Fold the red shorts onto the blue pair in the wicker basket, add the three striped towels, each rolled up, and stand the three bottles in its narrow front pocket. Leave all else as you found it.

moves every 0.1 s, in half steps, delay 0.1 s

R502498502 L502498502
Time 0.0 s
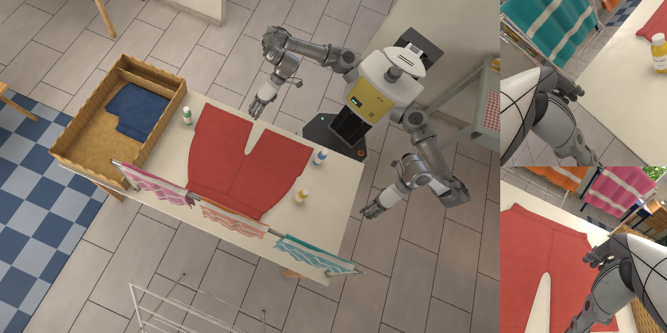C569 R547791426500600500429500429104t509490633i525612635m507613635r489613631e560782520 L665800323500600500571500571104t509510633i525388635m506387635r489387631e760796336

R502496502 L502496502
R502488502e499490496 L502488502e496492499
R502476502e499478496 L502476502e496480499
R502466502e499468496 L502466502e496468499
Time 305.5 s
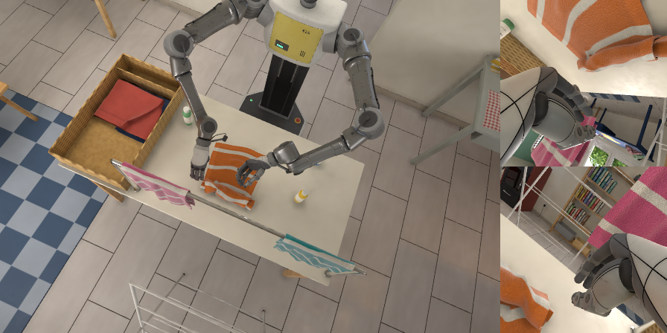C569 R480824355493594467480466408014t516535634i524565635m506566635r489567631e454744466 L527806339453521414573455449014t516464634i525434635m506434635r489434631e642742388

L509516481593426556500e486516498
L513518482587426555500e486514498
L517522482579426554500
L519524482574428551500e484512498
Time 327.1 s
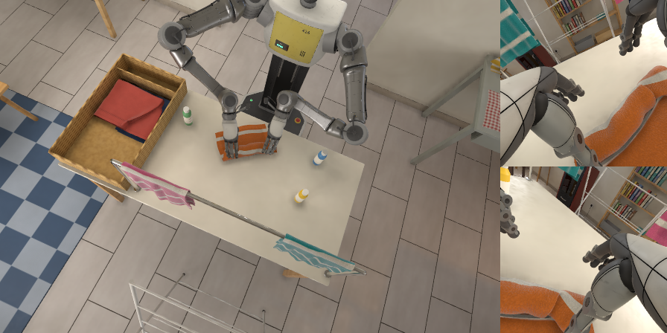C569 R517830396514598486499486401104t509491633i525611635m506613635r488613631e446745476 L556830404484598488515514598104t509510633i525389635m507388635r488387631e646778395

R505510497512498500500t501507500i500494500m500494500r500495500e516478474 L500508498512498498500t501492501i500506500r500508500
R507516493518498501500t501505500i500495500m500495500r500494500 L501516496518498499500t501491501i500505500m500505500r500505500
R507520491522498501500t501505500i500496500m500494500r500494500 L501522494523496497500i500504500m500505500r500505500
R505524493524496501500m500498501r500495500 L503526494525494497500t499503500i500501500m500501500r500504500e508494499
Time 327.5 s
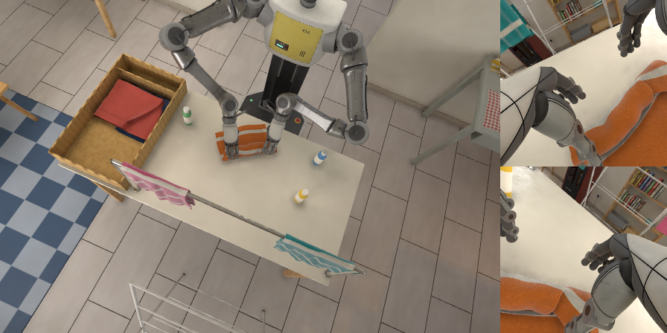C569 R518834395514599499500499400090t510498634i525603635m506605635r489605631e451740470 L555834403486599501513500599089t510500635i525396635m506395635r488395631e648777395

R505526495524496501500t500508501i500495501m500497500r500493500 L501526496525494497500t499501500i500503501m500502500r500505500
R503526494526498502500t500503500i500497500m500497500r500498500 L501528496525496497500t499507498i500503500m500503500r500502500
R503528496526500502500t501503500i500497500m500495500r500496500 L500530498525498497500t500501499i500504500m500505500r500504500
R502530498524500501500t500498500i500502500m501500500 L501530496525500497500t501497499m500505500
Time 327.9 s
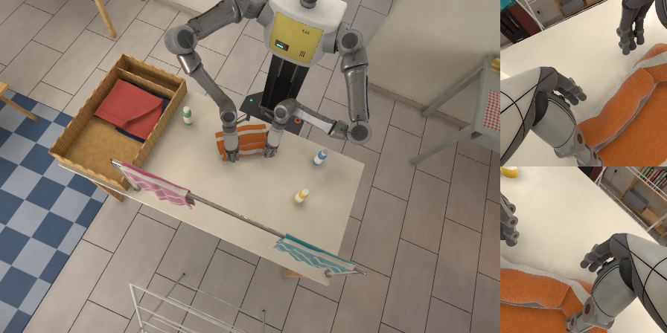C569 R519841394514597519502519402080t511503634i525598635m506601635r489600631e460732460 L555841403488597520509481598089t509505634i525400636m506399635r488399631e650777395

R500532498524500501500t500504500i500498500m500498500 L503532496523500497500t501492500i500503500m500504500
R500526498520500503500t500501500i500499500e557482458 L502528498518500499500t500499500i500501500m500501500
R500518498514500502500t500501500i500500499m500499500r500498500e538498471 L500520500514500500500t500495501i500504500m500503500
Rt500505500i500497500m500497500r500495500e520502485 L500508502t500498500i500501500m500501500
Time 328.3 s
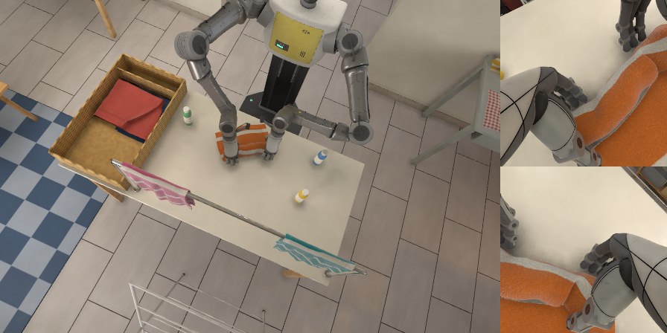C569 R519847394514593534502534406078t511505634i525598635m506599635r489598631e471729452 L556847403489593535509466594081t510500634i525403636m506402635r488402631e651778396

R500500502t500499500i500499500m500498500r500501500 L500500502
Rt500499500r500502500 Lt500499499i500499500m500499500
Rt500500499i500499500m500499500r500501500 L500498502500500500500t500498500i500501500m500501500r500502500
Rt500501500r500497500 Lt501496500i500502500m500502500r500503500
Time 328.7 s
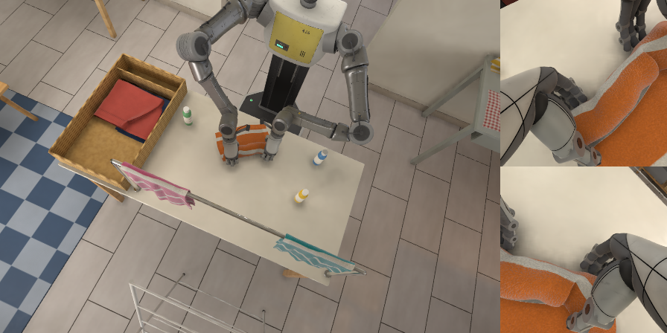C569 R519847394513593534502534406074t511506634i525596635m506597635r489597631e471729451 L556847403489593535509465593076t511496634i525404636m506403635r488403631e651778396

R500500502t500506500i500496500m500498500r500494500e498510500 L500500502t500497500i500501500
Rt500501500i500499500m500499500r500499500e496510501 Lt500500499
R499500504m500498500 Lt500501500i500499500
Rm500499500 Lt500495500i500502500m500502500
Rt500499500r500501500 Lt500498500i500501500m500501500
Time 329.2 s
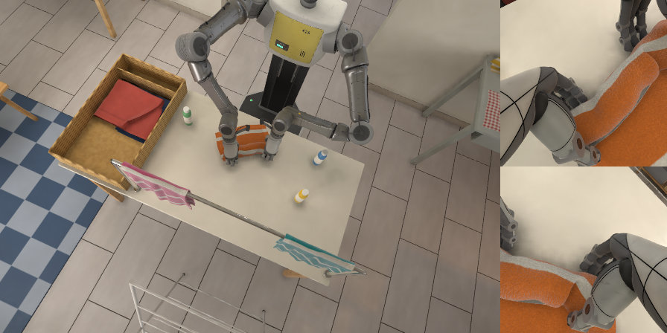C569 R518847394513593534502534406071t512508634i525594635m506595635r489595631e470730452 L556847403489593535509465593074t511495634i525404636m506405635r489404631e651778396

Rt500502500i500498500m500498500r500498500 Li500500499m500501500r500502500
Rt500503500m500499500r500496500 Lt500499500i500502500m500502500
R502500502t500508500i500496500m500498500r500494500 L500500502t500495500r500506500
Rt500501500i500499500r500499500 Lt500498500m500501500r500501500
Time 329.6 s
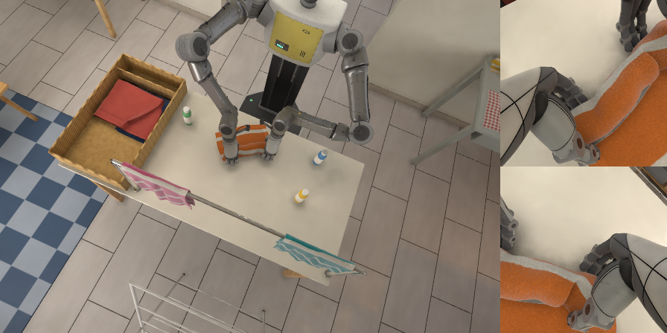C569 R518848394513593534502534406066t512511634i525592635m506594635r489591631e470730452 L556847403489593535509465593067t512491634i525407636m506407635r489407631e651778396

Rt500505500i500497500m500497500r500498500
Rt500508500i500494500m500496500r500496500 Lt500499500i500501500m500502500r500501500
Rt500511500i500493500m500496500 Li501500500m500501500r500503500
R499500504t500508500i500494500m500496500r500495500 L500500502t500494500i500502500m500501500r500505500
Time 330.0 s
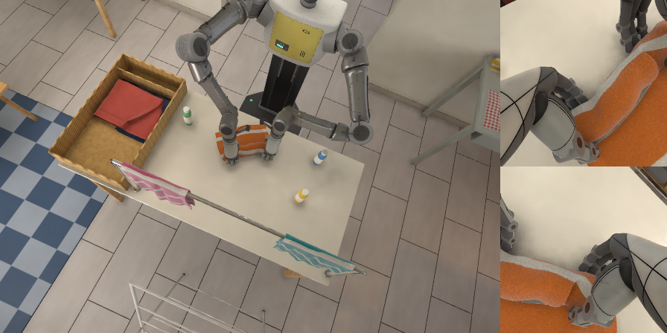C569 R519848394513593534502534406053t513519634i525586635m506590635r489587631e470730452 L556848403489593535509465593064t512489634i525408636m506409635r489409631e651778396

Ri500496500m500495500r500494500 Lt500499500i500501500m500501500r500501500
Ri500497500m500495500r500493500 Lt500499500i500500499
Lt500499500i500501500m500502500r500501500
Rt499499500i500500499m500499500r500499500 Lt500499500i500504500m500504500
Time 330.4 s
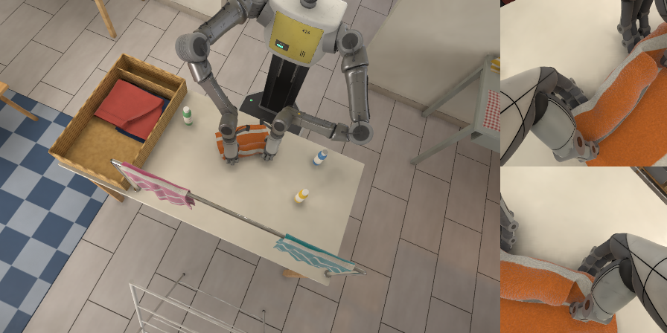C569 R518848394513593534502534406045t514522634i525583635m506584635r489580631e470731452 L555848403489593535509465593061t513486634i525409635m506410635r489411631e651779396

R502500502t499495500i500503500m500502500r500505500 Lt500496500i500503500m500501500r500504500
Rt499493500i500505500m500503500r500507500 Lt500499500i500501500m500501500r500501500
Rr500506500 Li500501500
Lt500501500m500501500r500499500
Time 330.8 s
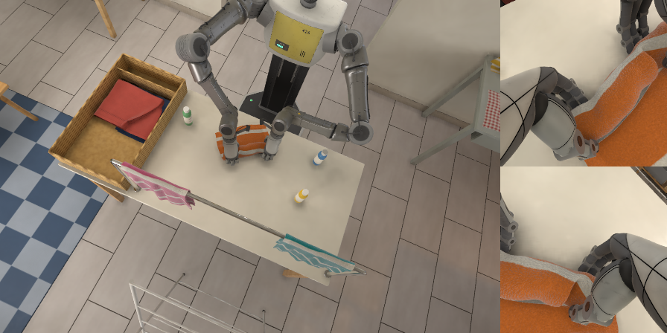C569 R519848394513593534502534406055t513516634i525587635m506587635r489587631e470731452 L555848403489593535509465593057t513484634i525411635m506412635r489413631e651779396

Rt500501500i500498500m500498500r500499500 L502500502t500499500i500502500m500502500r500502500
Rt500505500m500499500r500495500 Lt500499500i500501500m501500500
R499500504t501510499i500496500m500498499r500494500 L500500502t500495500i500503500m500501500r500504500
Rt501512498i500494499m500497499r500495500 Lt501490499i500505499m500502499r500503500
Rt500508499i500496500r500496500 Lt501488499i500507500m500504500r500503500
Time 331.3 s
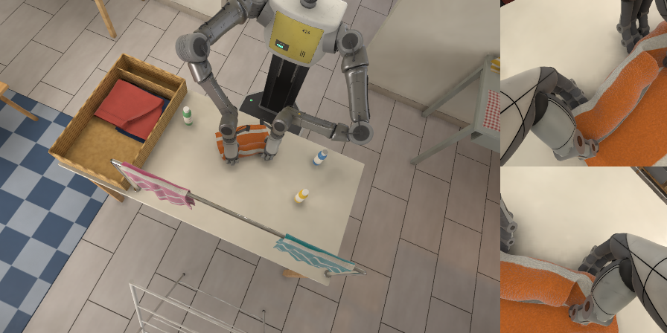C569 R519848394513593534502534406047t514521634i525584635m506585635r489583631e470731452 L556848403489593535509465593052t513482634i525414635m507413635r489416631e651779396

Rt500506499i500496500m500497500r500497500 Lt500490499i500506500m500505500r500503500
Rt500503500m500497500r500497500 Lt500493499i500506500m500505500r500504500
R502500502t500503500i500496500m500497500r500497500 L500500502t500494499i500505499m500505499r500505500
Rt500505499i500495499m500496500r500497500 L500502502t500496499i500504499m500504499r500505500
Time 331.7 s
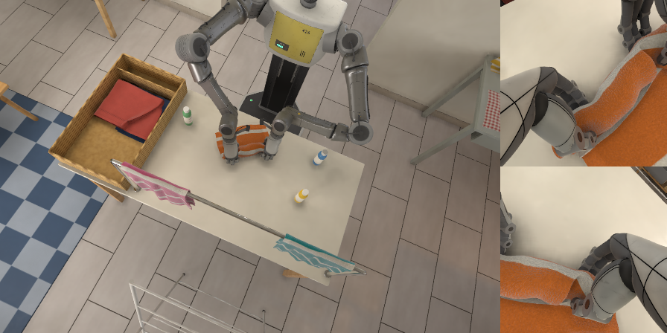C569 R518848394513593534502534406036t515528633i525580635m506581635r489579631e470731452 L555848403489593535509465593034t515470633i525422635m507419635r489420631e651779396

R500502502t500504499r500497500 Lt499499500i500502500m500503500r500505500
Rt500502500i500498500r500497500 Lt499502501
Rt499499501i500500501 Lt499503501i500500501
Rt499501500i500499500m500499500r500498500 Lt499501500i500501500m500501500r500502500
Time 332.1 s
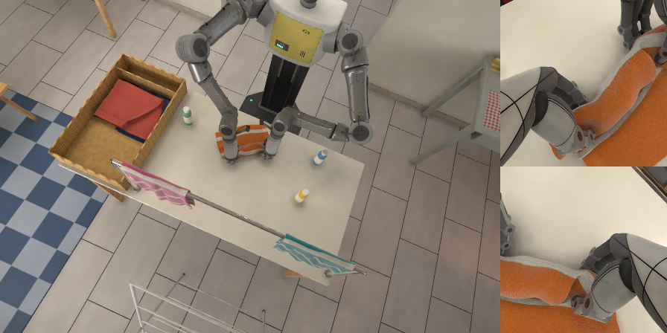C569 R519849394513593534502534406032t515529633i525577635m506578635r489575631e470731451 L555849403489593535509465593031t515471633i525424635m506423635r489426631e651779396

Rt500504499i500497499m500498500r500498500 L502500502r500502500
Rt500506499i500496499m500497500r500498500 Lt500498500i500502500m500502500
R499500504t500507499i499496500 L500500502t500494499i500503499m500502500
R501502504t500507499i499496500m500498500 L500500502t500492499i500504499m500503500
Rt500507499i500496500m500497500r500498500 L500500502t500493499i499505499m500503500r500502500
R500500502t500507498i500495499r500497500 Lt500494499
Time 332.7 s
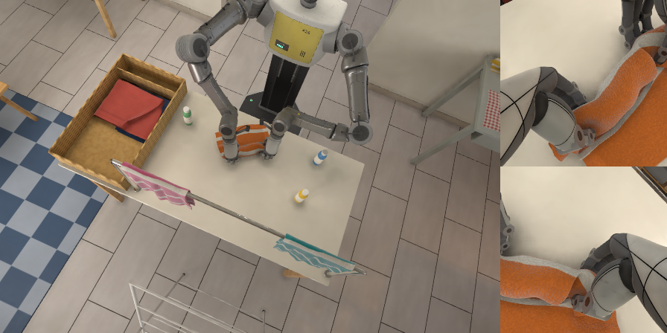C569 R519849394513593534502534406025t516533633i524574635m506575635r489573631e470732452 L555849403489593535509465593024t516466633i525427634m506425635r489427631e651779396

Rt500507498i500495499m500497499r500497500 Lt500495499i500504500m500503500r500503500
Rt500507498m500497499r500497500 Lt500494499i500504500
Rt500507498 Lt500494499m500503500r500502500
Rt500507498 Lt500494498i500504499r500503500
Rt500507498m500498500 Lt500496499i500503499
Rt500507498i499496499 Lt500498500i500502500r500503500
Rt500507498 Lt499500500i500501500
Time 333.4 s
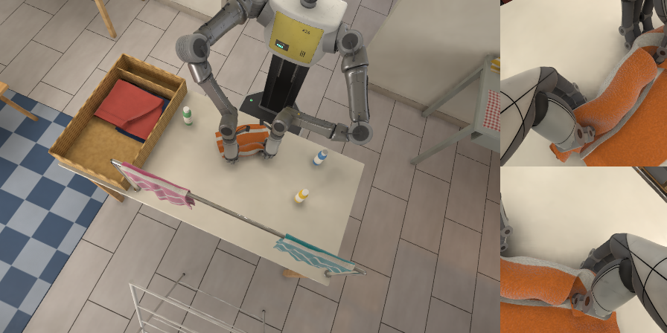C569 R518849394513593534502534406023t516534633i524572635m506573635r489570632e470732451 L555849403489593535509466593021t516467634i525430635m506429635r489433632e651779396

Rt500507498i500495499 Li500500501
Rt500507499 Lt499500500
Rt500507499
Rt500508498r500498500
R499500504t500508498m500497500 Lr500501500
Rt500506499m500498500r500498500 Lt500499500
Rt500505499i499497500
R501500504t500504499r500498499
Rt500503499i500498500
Rt500502499i500499500r500498500 Lt500499500r500501499
Rt500502500
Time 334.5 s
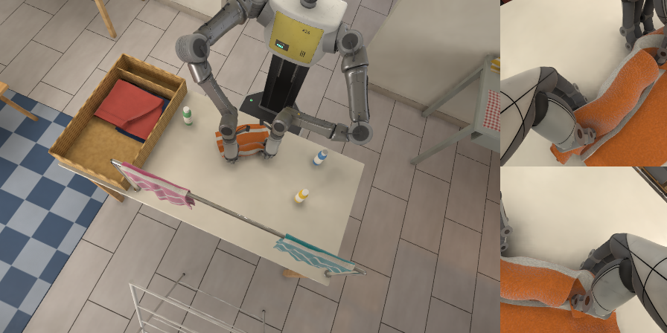C569 R519849394513593534502534406024t515531634i525572635m506572635r489568632e470732452 L555849403489593535509465593023t516468634i525429636m506429635r489434631e651779396

Rt500502500
R499498504498500500500t500502500i500499500m500500501 L501498504496500499500t500495499i500503499m500501500
R501496506492500501500 L501496504490500501500t501491498i499505499m500503500
R501494508484502502500t500502500 L497494504484502502500t501491498r500501500e494502499
R497492508478506501500i500499500r500498499 L494492501477506503500t500493498m500503499
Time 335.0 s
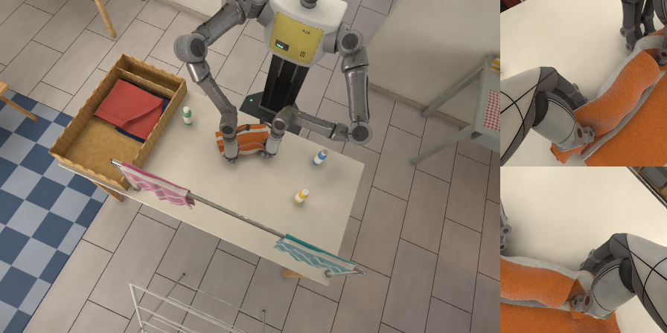C569 R519849394512595528501528404025t515530634i525572635m506572636r489568632e465735455 L556848403489595529510472596018t516465634i524431635m506430635r489434631e650780396

R491494505474512500500 L489492492473508504500t500495499i500503499r500502500
R488496500473514502500 L484494484473510506500t500497499
R484496500473514502500m500499499 L482496473473510506500t500499500i500502499m500501500
R482496497471514502500 L481498465473510504500i500501500
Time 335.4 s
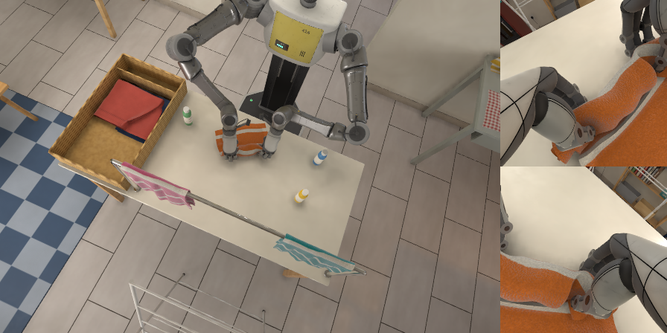C569 R516848394512599508492509401025t515531635i525572636m506572636r489567631e455748465 L552847398487599510517493598018t516465634i525431635m506430635r489435631e649781397

R480498497471516502500 L479498463473510504500t500499500e486500498
R480498497471516502500 L477496464473512506500t500499500e488498498
R480498497471514502500 L479498467473510506500r500501500e492506501
R484500498471512504500 L482500471473508508500t500499500e493512503
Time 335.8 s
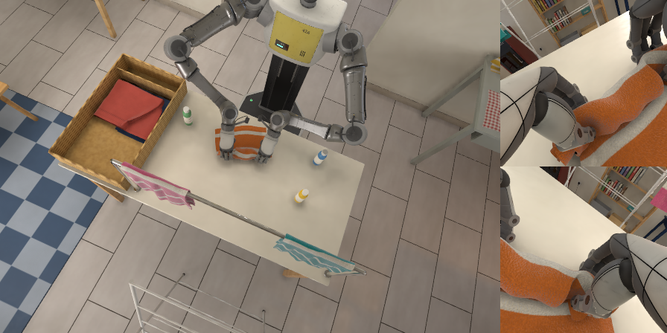C569 R511847392510599486481488403025t515531635i525572636m506571635r489567631e450760474 L547847389484598491525513596020t516466634i525431636m506430635r489435631e646782397

R488502498471512506500 L485500476473508508500
R490500499471510506500e499550522 L487500476472506510500
R490502501471508508500e503548519 L489502478472506510500
R490502501470508510500e505550519 L489502480472506510500t500499500
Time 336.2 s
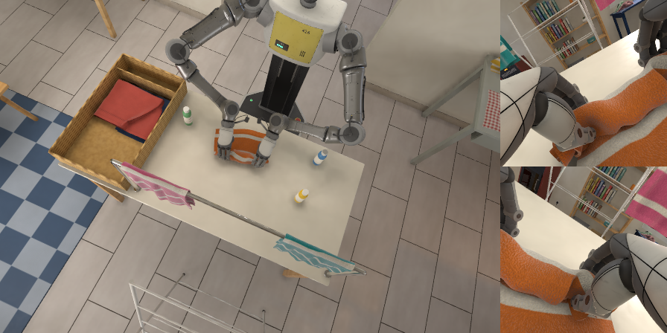C569 R508847391503594465475467409024t515531635i525572636m506571635r489567631e449770479 L543847383476593472528534590020t516467634i525431636m506431635r489435632e645785398

R490504499470508510500e510550516 L489504480472506510500
R490506499471510508500e512550512 L489506480472506510500
R490506499471510508500e515548510 L491506480472506512500
R492506499470508510500e517548510 L490506482472506512500
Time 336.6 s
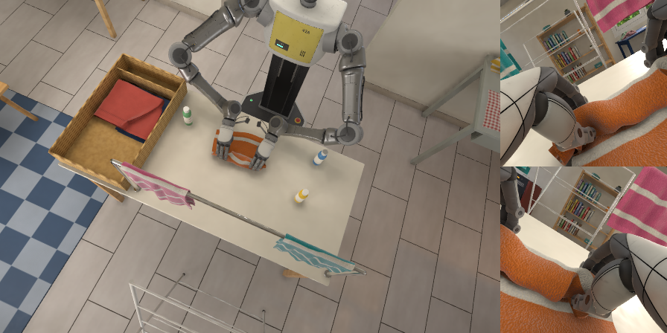C569 R505847390494584446472447420023t516533634i525572636m506571635r489567631e451780482 L540847377468583455529554579020t516466634i525431636m506431635r489435632e644789400

R494506499473508508500e520542505 L492506485475506508500
R494508499479506507500 L493508489481504507500r500501500
R496506499487504504500 L497506492489502505500
R498504500494502501500 L499504496495502503500
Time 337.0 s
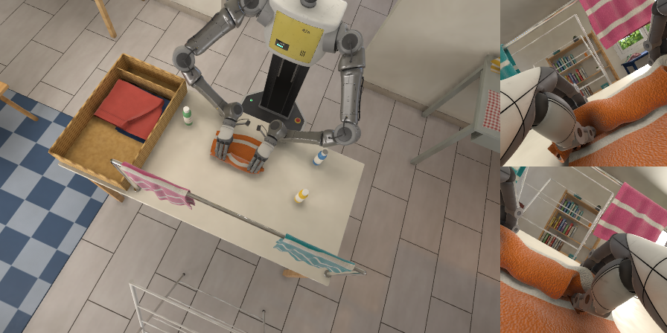C569 R504848389488574434472434430021t516535634i525573636m506572635r489567631e454787483 L539848374462574444529566569018t516465634i525431636m506430636r489435632e643792401

L500502498
hold
hold
R498500498 L502500498500498500500i500501500
R499498496498500502500t499496500r500502500 L502498498t500502501m500500499r500498499
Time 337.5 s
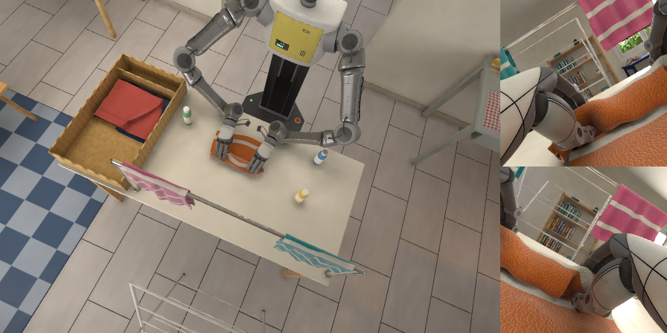C569 R504848389488574434472433431021t516535634i525573636m506572635r489567631e454787483 L539848374462573444529567568018t516465634i525430636m506430636r489435632e643792401

R501496496t499492500i500502499m500503500r500507500 L502496498t499506501i500497500m500497500r500492499
R500496500t499495500i500499499m500501500r500505500 L502496500t499503500i500500499m500500499r500495500
R502496502t499491501i500503500m500504500r500507500 L502496502t499507500i500497499m500497500r500493500
R502496502i500502500m500502500r500503500 L502494502t499504500i500500499m500501500r500499500
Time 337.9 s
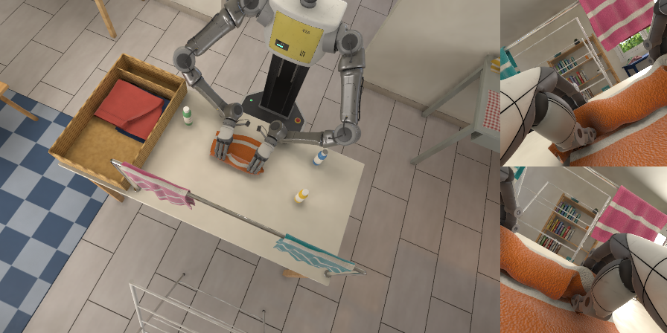C569 R504847389487573433472433432027t515531633i525574635m506574635r489574631e454787483 L539847374462573444528567568024t515468634i525428635m506428635r489428632e643792401

R502494502t498488501i500506500m500505500r500505500 L502494502t499507500i500496500m500497500r500497500
Rt498491501i500502500m500501500r500501500 L501494504i500499500m500499500
R502496502t498488500i500503500m500503500r500504500 L501494504t499507499i500496500m500495500r500495500
R501496504t498489501i500501500m500501500r500502500 L502494502502500498500t500501500i500499500m500498500r500498500
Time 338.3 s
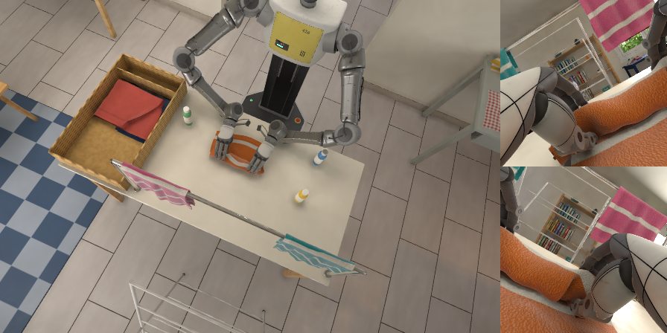C569 R504846389487573433472433432037t514525634i525578635m506578635r489578631e453787483 L539846375462573444528567569034t514476634i525425635m507425635r489425631e643792401

R501496504504500499500t498486500i500504500m500505500r500505500 L502496502504500499500t500502500i500495500m500495500r500495500
R502496502507500497500t498489500i500501500m500502500r500502500 L502496502507500497500i500497500m500497500r500497500
R502498502511500495500t498486500i500504500m500505500r500504500 L502494502509500495500t499504500i500494500m500494500r500494500
R502500502513500494500t498489500i500502500m500502500r500502500 L502494500513498496500t500501500i500499500m500499500r500499500
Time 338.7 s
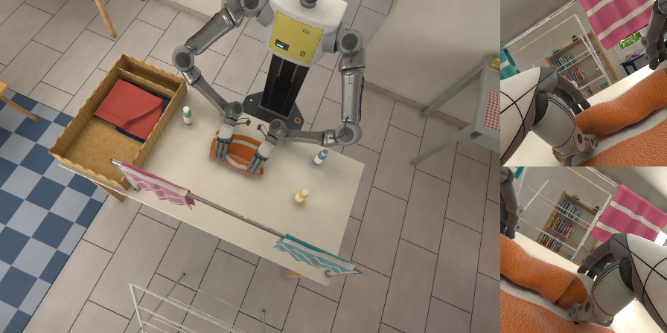C569 R504845389489577437471437428047t513518634i525581635m506582635r489582631e452785484 L539846375464577448530563572042t514478634i525420635m507420635r489420631e644790400

R502500502515500494500t498486500i500505500m500505500r500505500 L500496500515498494500t499504500i500496500m500497500r500496500
R502500502517500492500t498489500i500502500m500502500r500502500e495478489 L500498502517500492500t500502500i500499500m500499500r500499500e498478488
R500500502519500493500t498486500i500505500m500505500r500505500 L500500502519500493500t499505500i500495500m500495500r500495500
R500504500521500491500t498488500i500502500m500502500r500502500 L500500500521500493500t500501500i500499500m500499500r500499500
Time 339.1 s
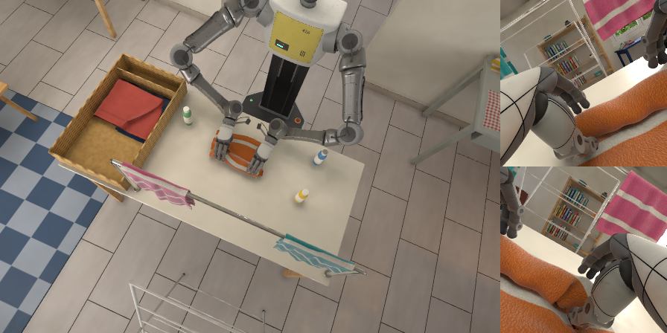C569 R504845389493584447467448421056t513514634i525586635m506586635r489586631e451780482 L539846375468585458532551580048t513481634i525417635m507417635r489417631e644786398

R502504500523500491500t498486499i500505500m500504500r500505500 L500498500521500491500t499504500i500496500m500496500r500496500
R502504502526500490500t497483498i500507500m500506500r500507500 L502500500524500489500t499506500i500494500m500494500r500494500
R498504500528500488500t497481498i500507500m500507500r500507500e497462481 L501500496528500488500t499509500i500491500m500491500r500491500e492462483
R497504495532500488500 L499498494532500486500t499508500i500491500m500491500r500491500
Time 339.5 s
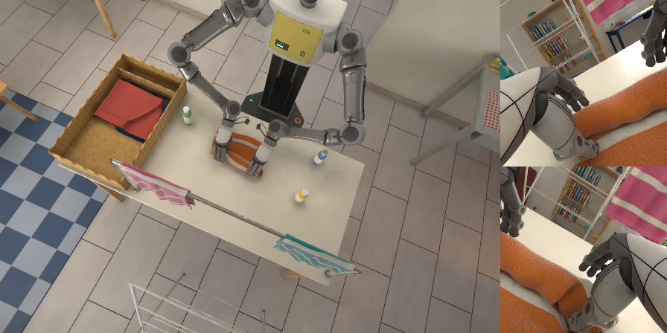C569 R504846389500593464464466413073t511504633i525593635m507593635r489594632e449773480 L539847375475594475535533588062t512488634i525410635m507410635r488409632e644780396

R499502496534500487500 L497496495534500487500
R501498496532500486500t499493499r500501500 L499496496532500486500
R499496496532500486500t500498500 L499494496532500486500t500501500e480450483
R499494496534500487500t501504500 L499494496532500486500t500501500
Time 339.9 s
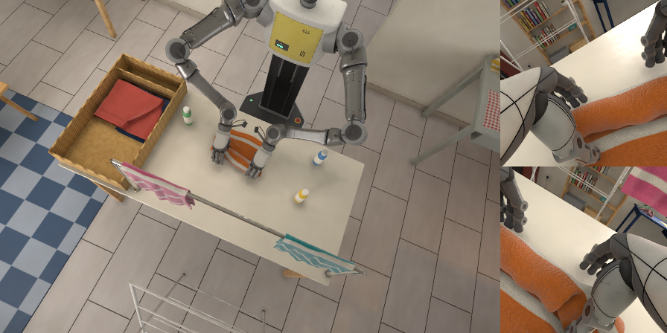C569 R504848389511599489462494408085t509494632i525595635m507595635r489596632e449763475 L539847375485599500538506593072t511493634i525404635m507404635r488404632e641771392

R499494496534500489500t502511501 L499496496535500485500
R499496496532500488500t502511501e522446459 L499498496535500485500
R497496493532500486500 L499498494532500486500
R497496493534500487500 L499498494532500486500
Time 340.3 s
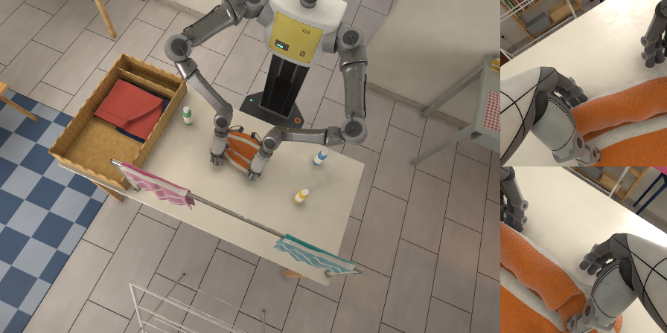C569 R504847389521597514463521410074t511505633i525595635m507595635r489596632e453751467 L539847375496597526537478590073t511494634i525404635m507404635r488404632e636762389

R499496496534502487500 L499496496532500486500
R499496496532502488500 L501496496532500486500e454474497
R499494496534500489500 L499494496533500484500
R498492498534500487500 L499492496533498484500
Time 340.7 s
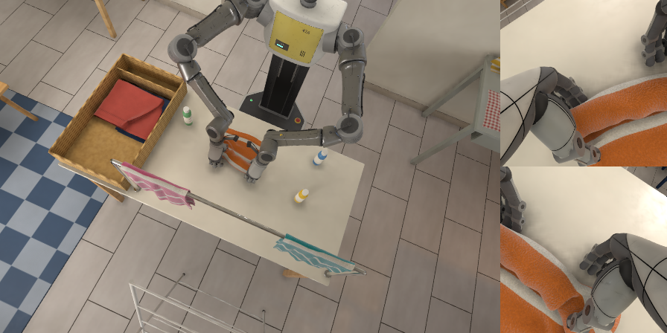C569 R504847388531587538466547419073t511506634i525595635m507595635r489596631e460745459 L539846374505587549533452581073t511494634i525404635m507405635r488404632e627756389

R500492498534500487500m500501500 L500492498532498486500
R500492498532500488500 L500492498530500488500
R502494500519500493500 L500494500519500493500
L499496504507500497500
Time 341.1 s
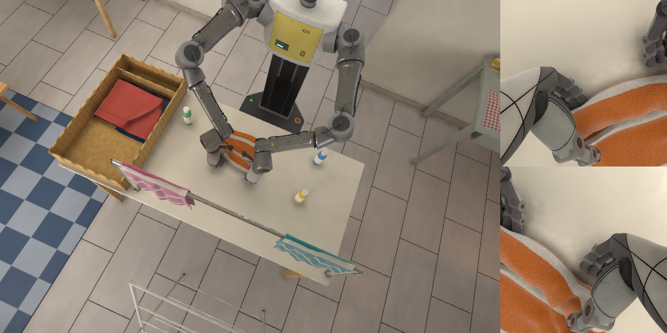C569 R504845388538574555471566431073t511506634i525595635m507595635r489596632e466748454 L539845374511574567528433569073t511494634i525404635m507405635r489404632e619757390

hold
hold
R502498502
R502494502 L502494498
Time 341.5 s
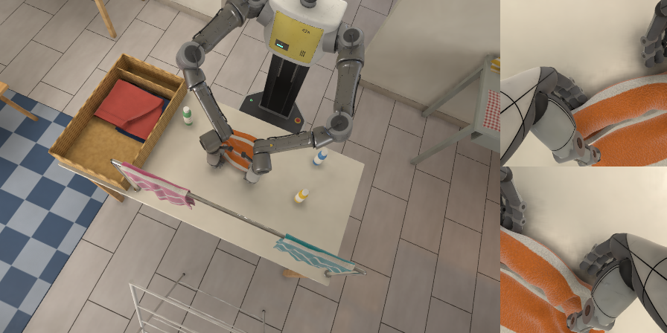C569 R504845388538574555471566431073t511506634i525595635m507595635r489596632e466748454 L539844374512574567528433569073t511494634i525404635m507404635r489404632e619757390

R498480500493500503500e498484500 L501480496494502501500
R496464497487500506500t501503500i500497500m500498500r500498500e490468503 L499466496487502504500t500498500i500503500m500502500r500502500e511474495
R496454501483498508500t501507500i500494500m500494500r500494500e484460514 L500456498481502507500t501495500i500507500m500506500r500506500e517462492
R495452507479498509500t502510500i500491500m500491500r500491500 L502452502475502508500t501492500i500510500m500509500r500509500
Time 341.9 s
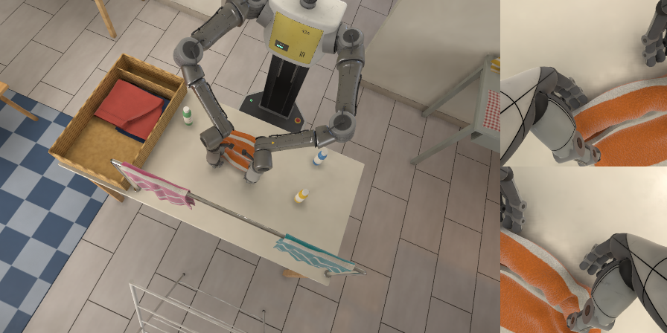C569 R503838388535580549469559426067t512509634i525592635m507593635r489594632e463740456 L538838373510580560531440574069t512492634i525407635m507407635r489406632e622751389

R495460520476498513500t501505500i500495500m500490500r500490500 L506460517475502508500t502490500i500505500m500510500r500510500
R499468532478498515500t501504500i500495500m500495500r500495500 L508468531475502507500t501496500i500505500m500505500r500505500
R502476545478498515500t500503500i500496500m500496500r500497500 L512476542475502505500t501497500i500504500m500504500r500504500
R503480551478498513500t501505500i500495500m500496500r500496500 L515480551475502505500t501496500i500506500m500504500r500504500
